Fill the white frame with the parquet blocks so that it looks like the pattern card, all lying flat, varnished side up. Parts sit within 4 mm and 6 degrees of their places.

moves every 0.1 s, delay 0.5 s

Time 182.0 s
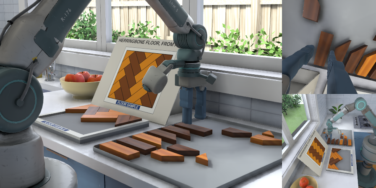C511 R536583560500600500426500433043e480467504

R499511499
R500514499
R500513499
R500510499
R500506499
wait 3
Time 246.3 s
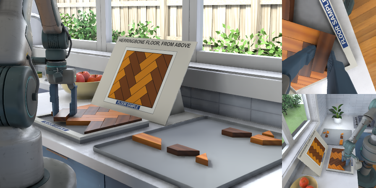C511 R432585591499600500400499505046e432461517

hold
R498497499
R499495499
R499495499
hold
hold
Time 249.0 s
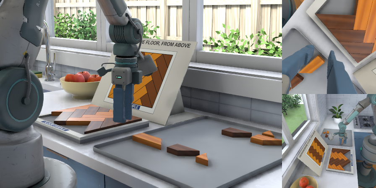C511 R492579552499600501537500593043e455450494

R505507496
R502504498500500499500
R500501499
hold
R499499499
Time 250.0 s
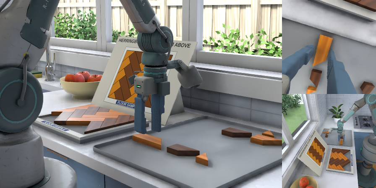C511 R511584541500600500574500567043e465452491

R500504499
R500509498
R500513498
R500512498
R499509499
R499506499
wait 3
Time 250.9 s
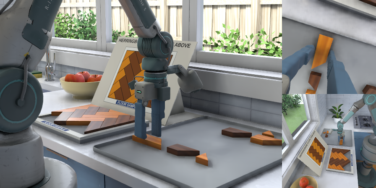C511 R511588540500600500574500567043e467454493

hold
hold
R500499499
hold
hold
R499499499500500499491
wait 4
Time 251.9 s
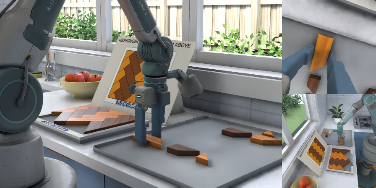C511 R511590541500600500574500567043e468455495

hold
R500493499
R500483499
R497476500501497500500
R491474501500492501500
R483478505500482501500
R475484509500468500500
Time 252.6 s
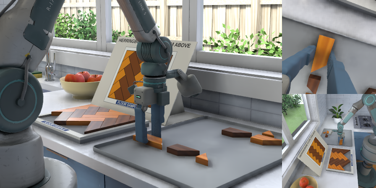C511 R511591541501600500574500567038e468455495

R470491511500457500500
R469495511500452501500
R472498510500451501500
R474499508501451501500
R475499507501451501500
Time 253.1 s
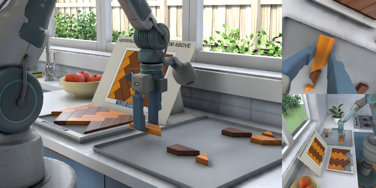C511 R508581542500600500565500576038e462451490

R476498507500451501500
R477498508500451501500
R477499507500451501500
R478499507500451501500
R478498507500451501500
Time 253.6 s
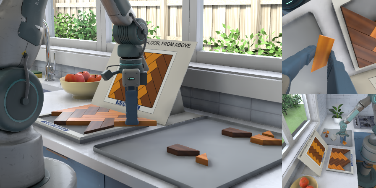C511 R493579547501600500488500599038e455449490

R478498507500451501500
R477499506500451501500
R477499507500451501500
R477499507500451501500
R476498508500450501500
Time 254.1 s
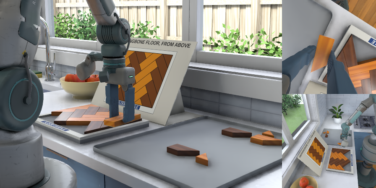C511 R481579552501600500415501553038e450448491

R475498508500450500500
R473498509501450500500
R471499509501450501500
R471500509500453501500
R473501509500459500500
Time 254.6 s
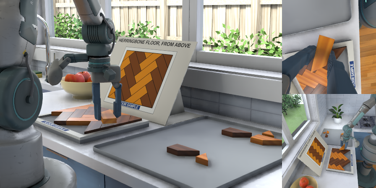C511 R470579556500600500405500468038e446448493

R477503508500470500500
R482505506500483501500
R489505503500492501500
R494503501
R498501499
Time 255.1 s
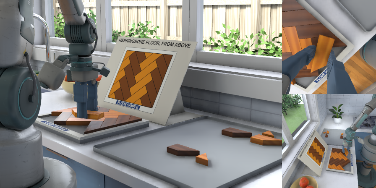C511 R456579561500600500465500406038e441448495

hold
hold
hold
hold
hold
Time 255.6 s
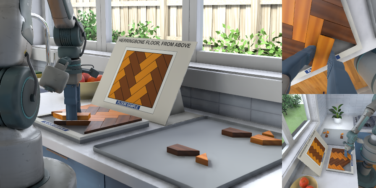C511 R448581565500600500495500400038e438450499

hold
R499502498
R498506498501500499500
R498508498
R499507498
R501504499
R502501500
hold
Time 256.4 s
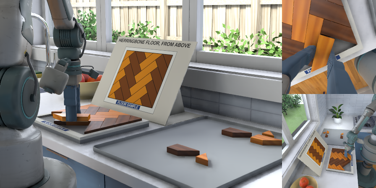C511 R448582564500600500495500400038e438450499

hold
hold
hold
hold
hold
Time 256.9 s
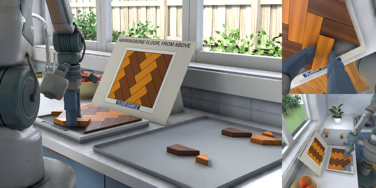C511 R448585565500600500495500400038e438451501

hold
R500499499500500500510
R500499499500500500505
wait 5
R499498498
R499497498
R499495498
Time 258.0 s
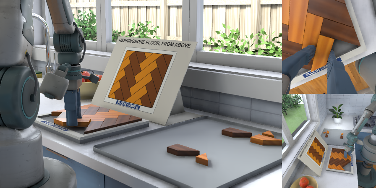C511 R448586565500600500495500400043e438451502

R500495498
hold
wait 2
R506490494500502500500
R514483488500504500500
R528483478500508500500
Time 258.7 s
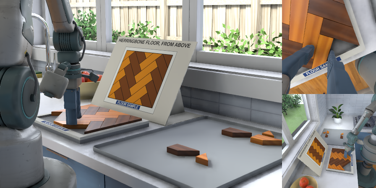C511 R448584564500600500495500400043e438450501

R539490470500511500500
R547495465500514500500
R550498463500515500500
R551499462500516499500
R552499462499516499500
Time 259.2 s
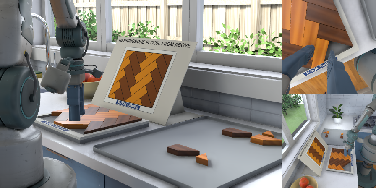C511 R452580562500600500491500400043e439449497

R552499461499516499500
R552499462499516499500
R551499461499516499500
R551499462499516499500
R552499462499516499500
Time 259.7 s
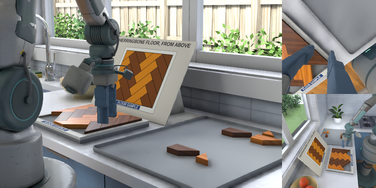C511 R476579544499600501466501406043e446446487

R551500463499516499500
R545503467499514499500
R536506473499511499500
R524508482499507498500
R514509489500504498500
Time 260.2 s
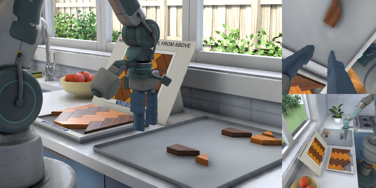C511 R503579525499600501441500419043e456445480

R506507495500502499500
R501504498
R500501500
hold
hold
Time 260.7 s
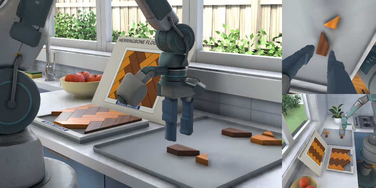C511 R522581511499600501426500432043e466448477

R499499499
hold
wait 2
R499505499
R499511499500501500500
R499515499
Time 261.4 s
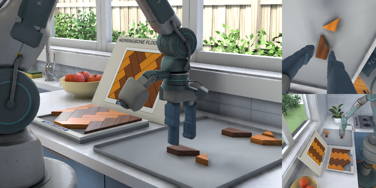C511 R523583511500600500426500433043e468449477

R499513500
R499510499
R499506499
hold
R499500500
hold
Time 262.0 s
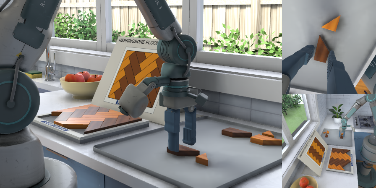C511 R523588510500600500425500434043e471450479

hold
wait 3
R499499499500500500491
hold
hold
hold
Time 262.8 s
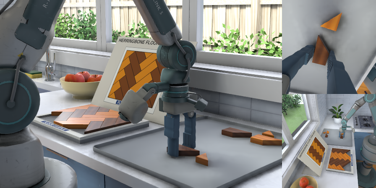C511 R523591511500600500425500434043e473452480

R499493500
R499483500
R497476502
R491474505
R479478512499502500500
R464484521499506500500
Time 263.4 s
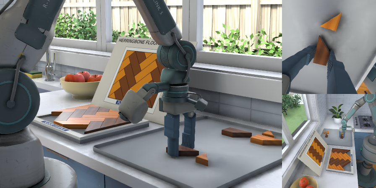C511 R523590511500600500425500434038e473451480

R454491528500510500500
R449496531501515500500
R450498530501518501500
R451499530501520501500
R452500529501521501500
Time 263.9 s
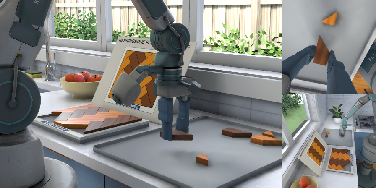C511 R517580514500600500424500435038e465447477

R452500529501522501500
R452499528501522501500
R452499528501521501500
R451499529501519501500
R449499531501517501500
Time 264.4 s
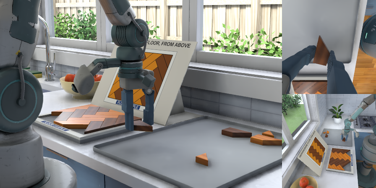C511 R492579530501600499408501461038e453445480

R451500530501513501500
R456502526501509501500
R467504519
R478505512501500502500
R488505507
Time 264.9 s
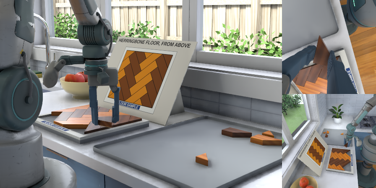C511 R468579545501600499400501496038e444445485

R494504503501499501500
hold
hold
R500499499
hold
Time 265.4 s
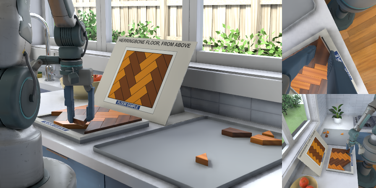C511 R450581556500600500400500506038e438447492

hold
hold
hold
hold
R500502498500499499500
R500504498
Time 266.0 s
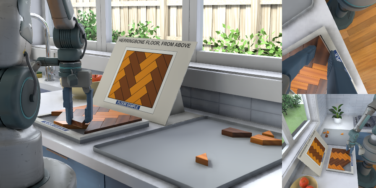C511 R449582557500600500400500505038e438447494

R499506498
R499506499
R501504499
R502501500
hold
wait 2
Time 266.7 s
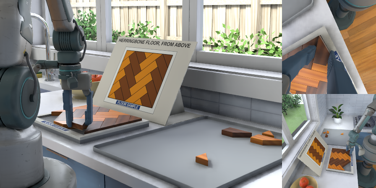C511 R449584556500600500400500505038e438448495

hold
R500499499
hold
hold
R499499499500500500510
R499499499500500500505
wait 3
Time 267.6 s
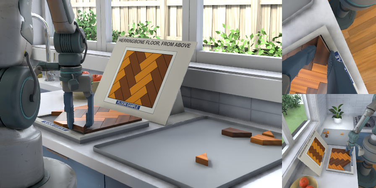C511 R450585557500600500400500505038e439448497

hold
hold
R499498498
R499497498
R499496499
R499496499
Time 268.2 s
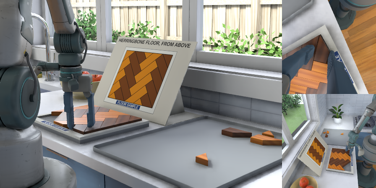C511 R450585557500600500400500505043e439449497

hold
hold
hold
R506490494500504500488
R515482489500510500500
R530482480500523500500
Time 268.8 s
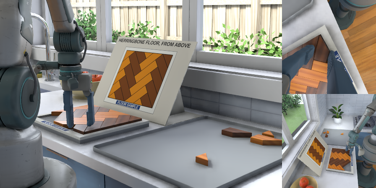C511 R450584557500600500400500505043e439448496

R541490472500534500500
R548496468500544500500
R550498467500549499500
R549499467499553499500
R548499468499554499500
R547499469499555499500
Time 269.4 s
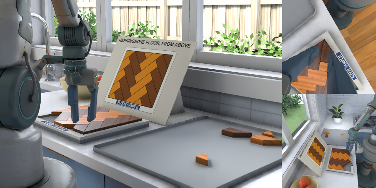C511 R456579553500600500402500520031e440446490

R546499469499555498500
R546499470499555498500
R546499470499554498500
R546500470499554499500
R546500469499553499500
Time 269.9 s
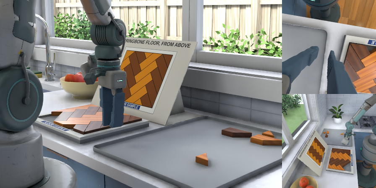C511 R483579535499600500461499592031e450444481

R548499469499552499500
R549499468499551499500
R551500467498549499500
R551501467498545499500
R545503470499536499500
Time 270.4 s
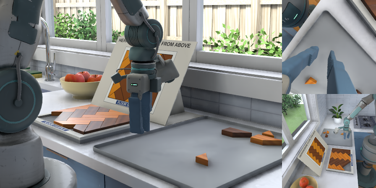C511 R504579522499600501546500589031e457445478

R537506475499526498500
R525509483499514498500
R515510491499506499500
R506508496
R502504499
